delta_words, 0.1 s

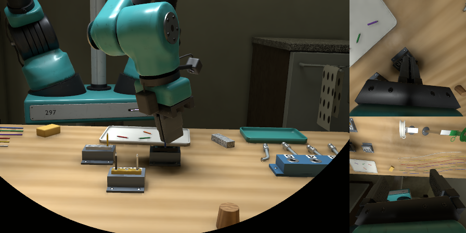R -385 -78 623, 0 100 0, -96 0 -27, 94. L 0 194 656, 20 96 17, 66 -1 -75, 2. Camera 1067, 1 24 97, 100 -3 0

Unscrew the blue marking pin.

R right 0 L right 0 tipaway 0 close 2
